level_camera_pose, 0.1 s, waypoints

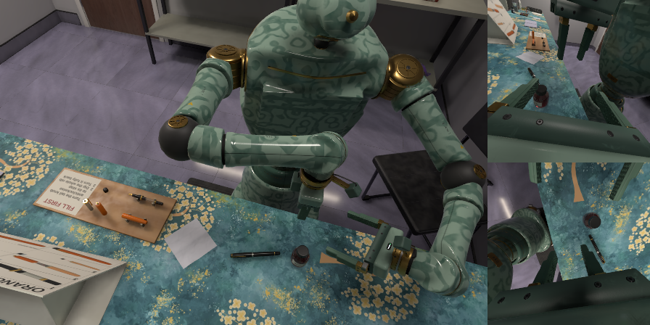R 168 640 364, -1 100 -1, -23 -1 -97, 46. L 260 662 302, -76 32 57, 60 0 80, 110. Base. Camera 1563, 2 79 61, 100 -3 0
R542660341499600499477499403046 L565665326424532557560500580110 B500500500

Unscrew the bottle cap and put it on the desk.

R542661341499600499477499403046 L565666325424531557560500580110 B500499500
